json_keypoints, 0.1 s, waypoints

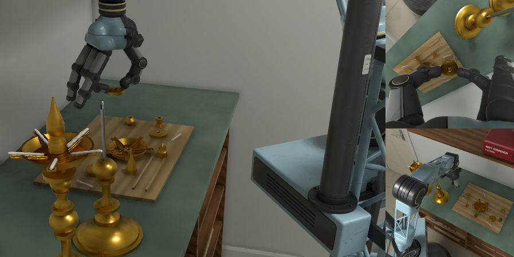R 433 460 307, 1 1 -100, -25 97 1, 31, tips 0 -29 159, 30 108 170, 0 25 161, -30 95 176. Base. Camera -689 796 756, 81 -39 -43, -42 -91 3
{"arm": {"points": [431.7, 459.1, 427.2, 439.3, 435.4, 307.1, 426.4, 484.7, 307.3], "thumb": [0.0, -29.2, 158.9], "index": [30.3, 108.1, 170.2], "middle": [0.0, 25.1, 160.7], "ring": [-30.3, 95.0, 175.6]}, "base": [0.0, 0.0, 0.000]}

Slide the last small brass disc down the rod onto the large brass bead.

{"arm": {"points": [410.9, 475.5, 444.8, 415.8, 458.1, 324.8, 407.2, 493.4, 324.8], "thumb": [0.0, -13.3, 150.8], "index": [30.3, 108.9, 170.0], "middle": [0.0, 1.1, 147.8], "ring": [-30.3, 95.1, 175.5]}, "base": [0.2, 0.0, 0.000]}
